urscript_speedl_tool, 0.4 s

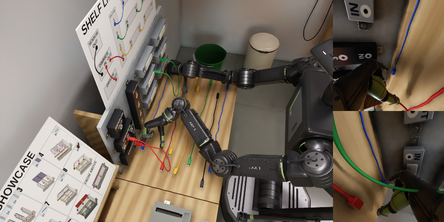R 1 1031 1037, 18 71 69, -97 0 24, 61, tips 15 -5 125, 15 98 125, 6 44 74, -10 40 66, -21 39 59. L -121 1028 592, -21 70 -68, 96 1 -29, 59, tips 15 4 125, 15 -97 126, 6 -44 74, -10 -40 66, -21 -39 59. Base. Camera 1066, -4 80 60, 100 5 0

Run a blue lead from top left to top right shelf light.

speedl(in_tool([0.003, 0.000, -0.001, 0.00, 0.00, 0.00]), a=5) # right
rq_move(95) # right
set_thumb([0.000, 0.000, 0.000]) # right
set_index([0.000, -0.004, 0.000]) # right
set_middle([0.000, 0.000, 0.000]) # right
set_ring([0.000, 0.000, 0.000]) # right
set_little([0.000, 0.000, 0.000]) # right
speedl(in_tool([0.000, 0.000, 0.000, 0.00, 0.00, 0.00]), a=5) # left
rq_move(100) # left
set_thumb([0.000, 0.000, 0.000]) # left
set_index([0.000, 0.000, 0.000]) # left
set_middle([0.000, 0.000, 0.000]) # left
set_ring([0.000, 0.000, 0.000]) # left
set_little([0.000, 0.000, 0.000]) # left
set_base([0.000, 0.000, 0.000])
